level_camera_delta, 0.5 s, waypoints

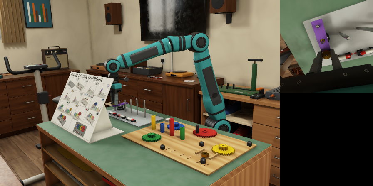R -168 386 1508, 0 100 0, 60 0 -80, 25. Camera 446, -1 22 98, 100 4 0

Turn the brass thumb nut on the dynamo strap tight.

R498501500501641501475
